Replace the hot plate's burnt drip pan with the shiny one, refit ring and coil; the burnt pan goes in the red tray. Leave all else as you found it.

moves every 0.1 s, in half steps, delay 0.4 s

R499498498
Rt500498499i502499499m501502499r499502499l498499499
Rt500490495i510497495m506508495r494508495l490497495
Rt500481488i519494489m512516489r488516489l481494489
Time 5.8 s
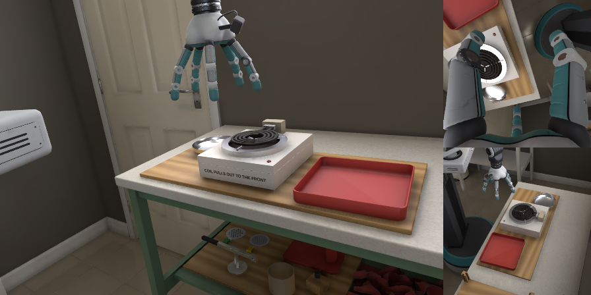C518 R494523424500600500406500533158t500410647i585472647m553573647r447573647l415472647e418408380

Rt500476482i523493484m514520484r486520484l477493484
Rt500481485i518494486m512516486r488516486l482494486
Rt500491491m507509491r493509491
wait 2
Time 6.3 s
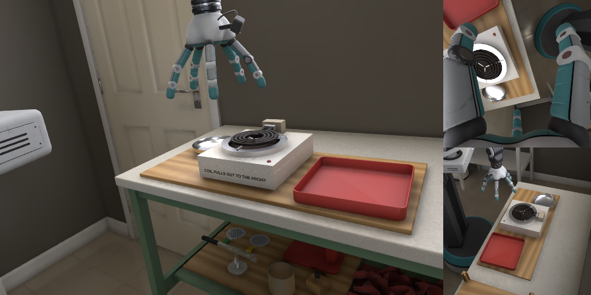C518 R494523424500600500406500533158t500392636i602467638m563587638r437587638l398467638e418408380

hold
B504498500
B513494500
B525489500
B535484500
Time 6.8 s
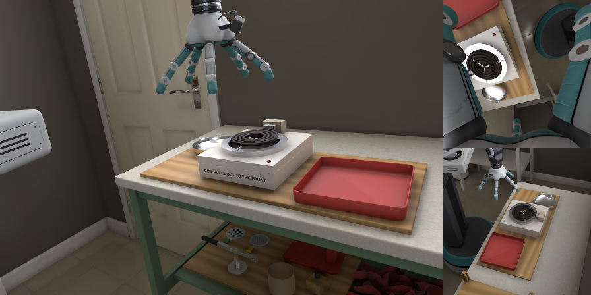C518 R494523424500600500406500533158t500384627i611464630m570595629r430595629l389464630e418408380

B542480500
B544480500
B540482500
B532485500
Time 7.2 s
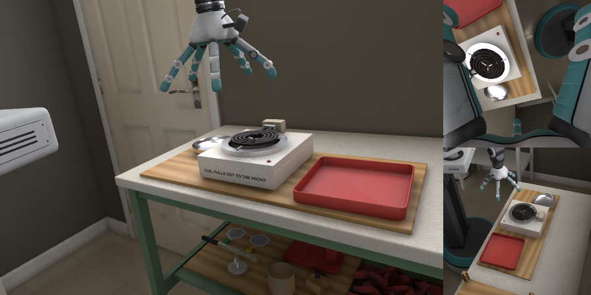C518 R499523429500600500406500533158t500384627i611464630m570596629r430596629l389464630e425408388

B522490500
B510496500
hold
hold
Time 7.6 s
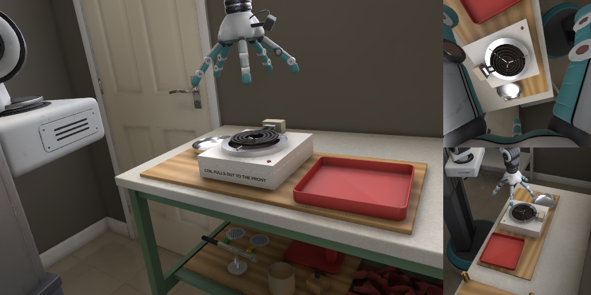C518 R514524444500600500406500533158t500384627i611464630m570596629r430596629l389464630e439408401

hold
hold
hold
hold
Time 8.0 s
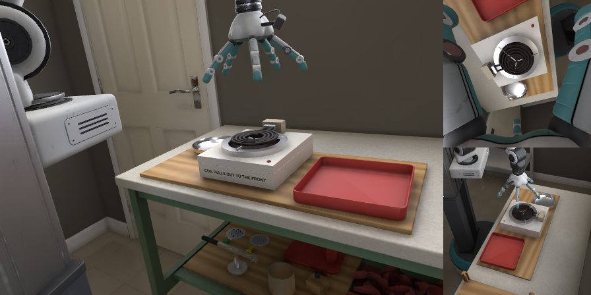C518 R516523447500600500406500533158t500384627i611464630m570596629r430596629l389464630e440408403

hold
hold
R498502499500508500500t500504503i496501502m498497502r502497502l504501502
R498508501500518500500t500507507i493503505m495494505r505494505l507503505
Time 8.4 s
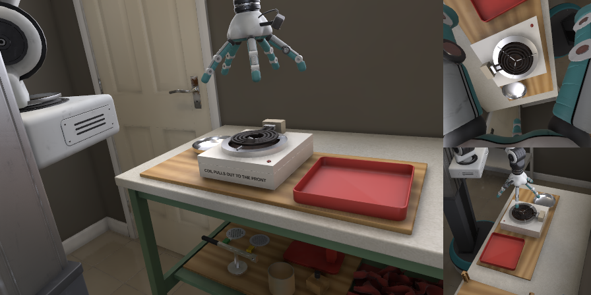C518 R516523447500600500406500533158t500384627i611464630m570596629r430596629l389464630e440408403

R499514502500528500500t500510509i490503506m494492506r506492506l510503506
R497518503500534500500t500511509i490503507m493491507r507491507l510503507
R497520503500538500500t500511508i489503508m493491508r507491508l511503508
R497520503500538500500t500511508i489504508m494491508r506491508l511504508
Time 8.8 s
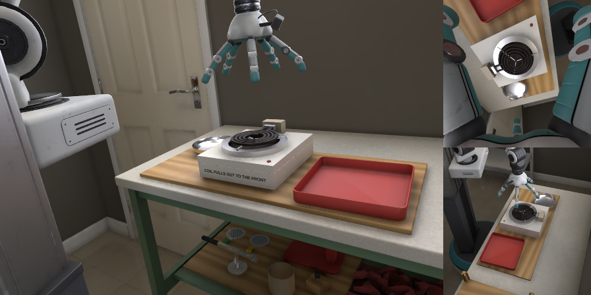C518 R516524447500600500408500539158t500387630i607465632m568593631r432593631l393465632e441409404

R497518503500538500500t500511507i489504507m494491507r506491507l511504507
R497518503502538499500t500510506i489504506m493491507r507491507l511504506
R497518503502538499500t500509503i489504504m493491505r507491505l511504504
R496520501500538500500t500508501i490503502m493491503r507491503l510503502
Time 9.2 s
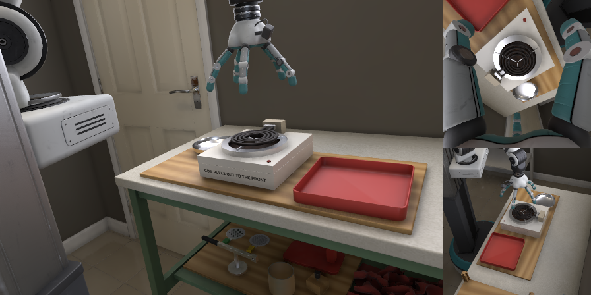C518 R516529448499600500422500563158t500401641i595469641m560583640r440583640l405469641e443410405

R497520503500538500500t500506500m493490501r507491501
R497518503500538500500i496501500m497496500r503496500l504501500
R495518504500538500500t500503500i497501500m498497500r502497500l503501500
R495520504499538498500t500501500
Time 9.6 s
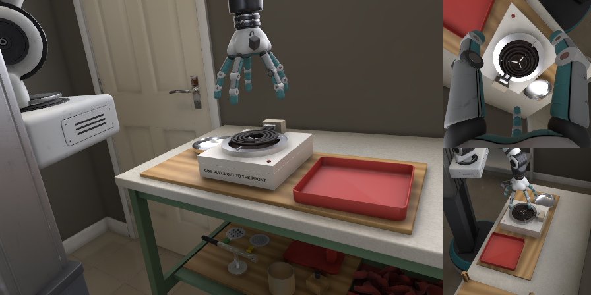C518 R515533449500600500443500582158t500413647i582474647m552571647r448571647l418474647e445411407

R497520503499538498500t500502500
R498518501500538500500t500502501i495502501m497496501r503496501l505502501
R499518502502538499500t500508502i486504502m491488502r509488502l514505502
R497518503502538499500t500500499i501500500m500500499r499500500l499500500
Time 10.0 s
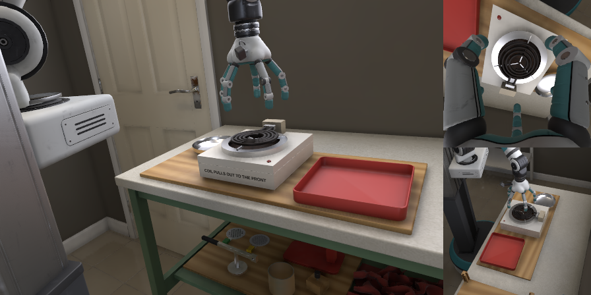C518 R515538450500600500470500595147t500418647i577475647m548566647r452566647l423475647e446412408

R495518504500538500500t500499499m503504499r497503499l495498499
R497518503500536500500
R499518502500536500500r498503499
R496516501500538500500
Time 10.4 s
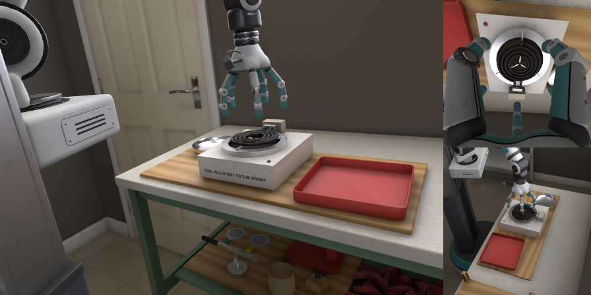C518 R514542451500600500498500600132t500423648i569478648m542559648r457559648l431478648e448413410

R496512501500534500500
R498510501502526499500
R498518501502516499500
R498524499
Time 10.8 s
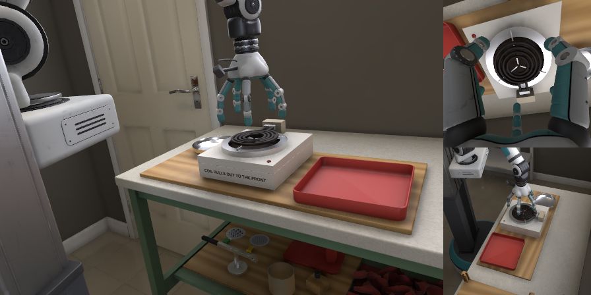C518 R514546452500600500527500596145t500420647i576475647m547565647r453565647l424475647e450415412

R498518499
hold
hold
hold
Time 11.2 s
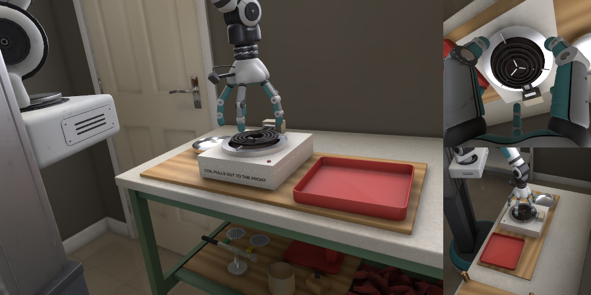C518 R514550453500600500539500592145t500419647i576475647m547565647r453565647l424475647e452416413

hold
hold
R497496497
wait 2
R499498498
hold
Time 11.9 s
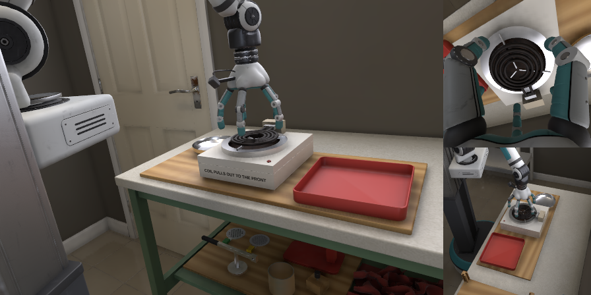C518 R514551453500600500539500592145t500419647i576475647m547565647r453565647l424475647e453417413

R499500498t500503500m499499500r501499500l501500500
R499510498t500506500i497501500m497496500r503497500l504501500
R500522500
R500530500i497501500m498496500r503496500l504502500
R500530500i497501500m498497500r502497500l504502500
R500526500t500501500i497501500l503501500
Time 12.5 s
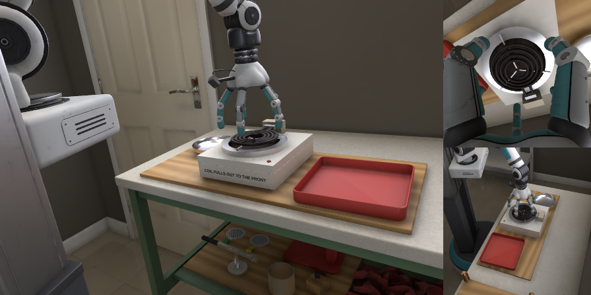C518 R513551452500600500539500592143t500421647i576475647m547565647r453564647l424475647e453417413

R499524498t500503500i495501500m498497500r502497500l503501500
R499514498t500506500i493502500m496495500r504495500l506502500
R499506498t500509500i491503500m495493500r505493500l508503500
Rt500509500i501500500m494492500r506491500l510503500
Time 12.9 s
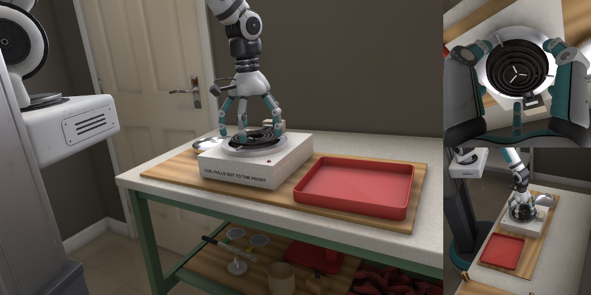C518 R514558453500600500539500592133t500425647i572477647m544560647r456560647l429477647e457420416

Rt500500501i494502501m496495501r504494501l506502501
R498498499t500512501i477508500m486481500r514481500l522507500
Rt500524498i460513495m476469495r523468495l537512495
R497498497t500529497i456515493m474465493r526464493l542515493
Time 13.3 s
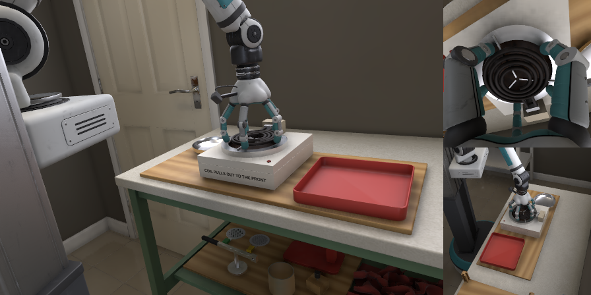C518 R514561453500600500539500592123t500431647i568478647m541556647r459557646l434479647e458421417

R493496492
R489494483i457513493m475465492
R484494475
R482494474i456512492l541516492
R482490474
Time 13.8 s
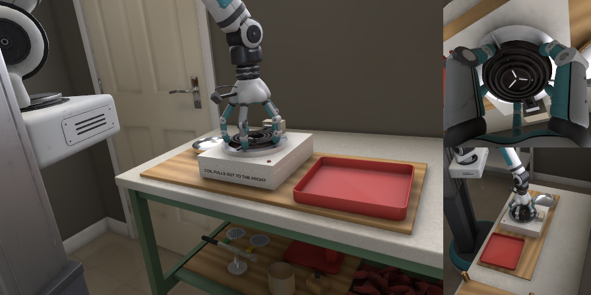C518 R513561453500600500539500592119t500432647i567479647m540554647r460555647l435478647e457421416

R485488477
R490490486
hold
hold
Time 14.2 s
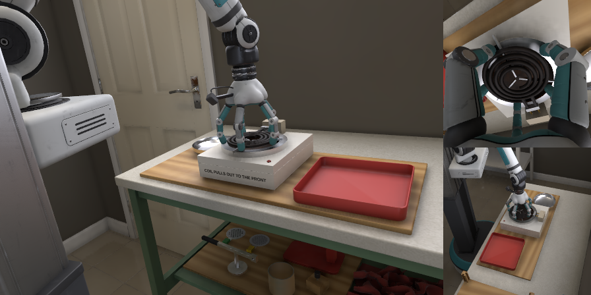C518 R510560448500600500539500592119t500432647i567479647m540554647r461555647l435478647e455418413

Ri456511492r524465492
R499494498
R499476496
R494456500500498500500
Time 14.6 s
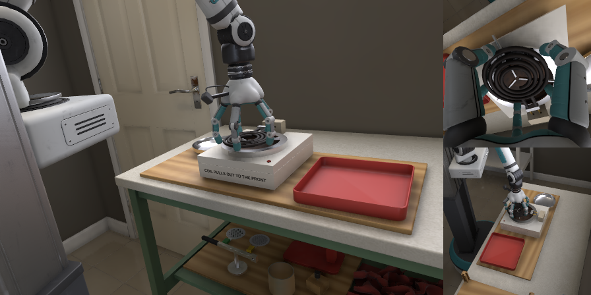C518 R509559446500600500539500592119t500432647i567479647m540554647r461555647l435478647e454417412

R468452512500490500500
R442464523500480500500
R426484530500474500500
R418502535500470500500
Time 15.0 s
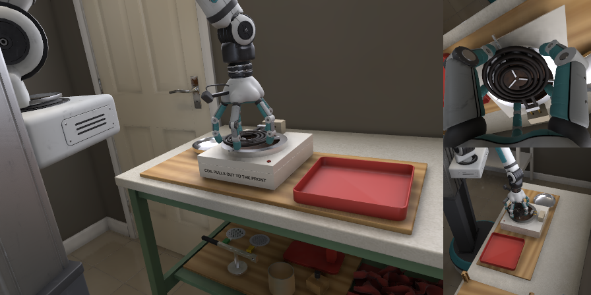C518 R509556446500600500539500592119t500432647i566478647m540554647r461555647l435478647e451415411

R413512536500468500500
R409514539500468500500
R408514540500466500500
R407514538500466500500i456511493r523464493l541517493
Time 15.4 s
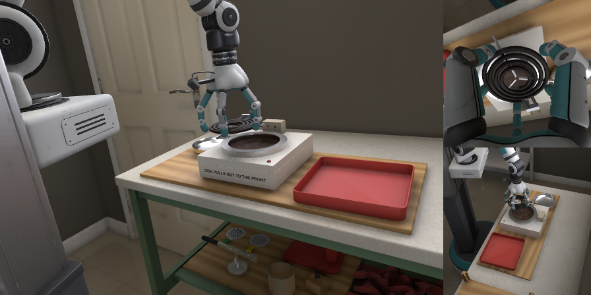C518 R496551451500600500524500597119t500432647i566478647m540554647r461555647l435478647e442411411

R413516536501470502500
R418524535502472501500
R426542530502472501500
R435558526501476502500
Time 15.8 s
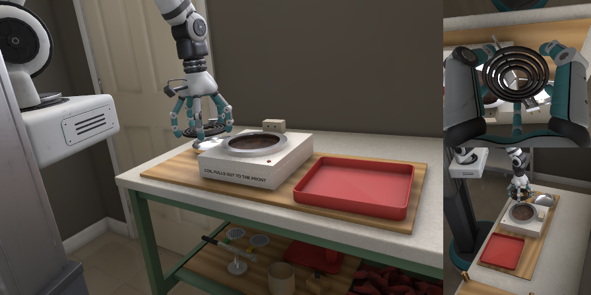C518 R476554460501600499499501600119t500432647i566478647m540554647r461555647l435478647e435410415

R454568520501484502500
R474568512500490500500
R490556503
R498542499
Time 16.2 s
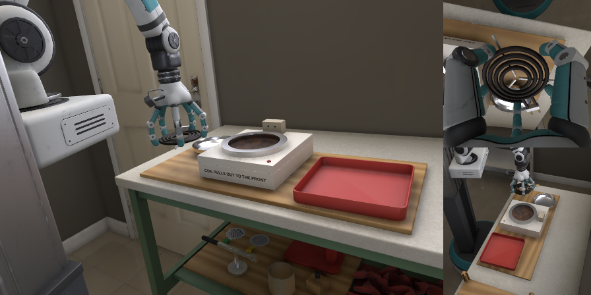C518 R459562468501600500477500597119t500432647i566478647m540554647r461555647l435478647e432413424

R499532496502500501500i456510492l541517492
R501526496t500520499i466508496m481474496r517472496l532513496
R501514498t500507500i488503500m493491500r506490500l511504500
R502504499t500499500i500501500m500501500r500500501l500500501
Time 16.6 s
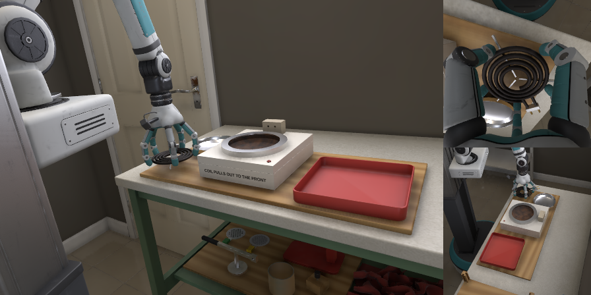C518 R454576470501600499471501596119t500432647i566478647m540554647r461555647l435478647e436420435

Ri500501500r500501500l499500500
Ri500500501m500501500r500501500
R499500498t500499500i500500501l500501500
Rt500498500i502499500m502502500r499502500l498500500
